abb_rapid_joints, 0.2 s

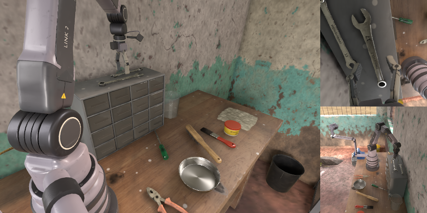R joints -41 21 100 0 60 37, 312 272 348, -1 -1 -100, 7 -100 0, 54. Camera -1 -347 551, 56 67 -49, 77 -64 1
MoveAbsJ [-41.1,21.2,99.5,0.1,59.7,36.9], vmax, fine, tool0;
g_MoveTo 54.3;

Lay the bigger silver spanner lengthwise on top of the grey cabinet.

MoveAbsJ [-41.1,18.9,94.5,0.1,67.0,36.9], vmax, fine, tool0;
g_MoveTo 70.3;
